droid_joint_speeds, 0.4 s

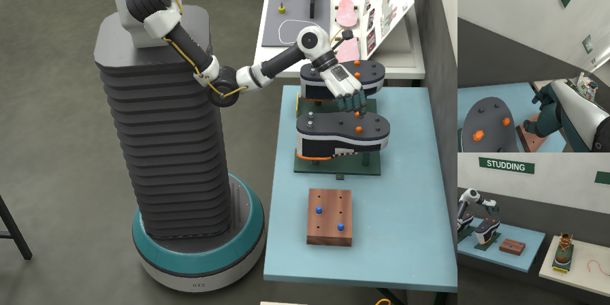R joints 27 7 95 -33 -88 50, 540 -383 259, 19 -17 -97, 50 -83 24, 25, tips 15 19 125, 15 74 125, 6 44 74, -10 40 66, -21 39 60. Torso joints 441. Base. Camera 264 -1600 1338, -4 71 -70, 100 -2 -8

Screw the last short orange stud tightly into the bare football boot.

[-0.46, 0.48, 0.62, 0.71, 0.33, -0.24, 0.74, 0.000, 0.000, 0.000, 0.000, 0.000, 0.000, 0.000, 0.000, 0.000, 0.000, 0.000, 0.000, 0.000, 0.000, 0.000, 0.000, 0.000, 0.000, 0.000]
